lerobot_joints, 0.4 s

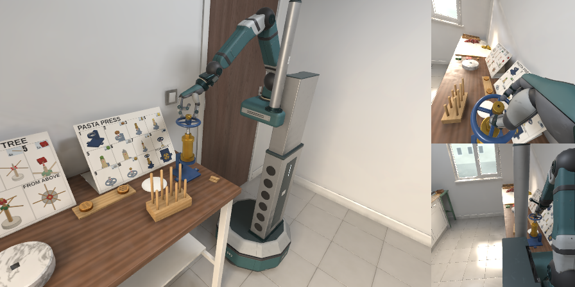R joints -80 22 113 1 37, 126 587 1175, -32 28 -90, 62 78 2, 24, tips 15 20 125, 15 73 125, 6 44 74. Torso joints 792. Base. Camera -587 1224 1528, 58 -68 -45, -73 -68 8
{"j1.pos": -80.4, "j2.pos": 21.6, "j3.pos": 113.0, "j4.pos": 0.6, "j5.pos": 37.5, "grip.pos": 25, "thumb_x.pos": 15.2, "thumb_y.pos": 19.9, "thumb_z.pos": 124.7, "index_x.pos": 15.4, "index_y.pos": 73.3, "index_z.pos": 125.5, "middle_x.pos": 6.3, "middle_y.pos": 43.7, "middle_z.pos": 74.2, "t1.pos": 791.6, "forward.pos": 0.0, "left.pos": 0.0, "turn_left.pos": 0.0}

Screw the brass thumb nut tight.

{"j1.pos": -81.6, "j2.pos": 22.9, "j3.pos": 107.1, "j4.pos": 9.3, "j5.pos": 11.6, "grip.pos": 24, "thumb_x.pos": 15.1, "thumb_y.pos": 19.8, "thumb_z.pos": 124.7, "index_x.pos": 15.3, "index_y.pos": 73.1, "index_z.pos": 125.5, "middle_x.pos": 6.3, "middle_y.pos": 43.8, "middle_z.pos": 73.8, "t1.pos": 791.5, "forward.pos": 0.0, "left.pos": 0.0, "turn_left.pos": 0.0}
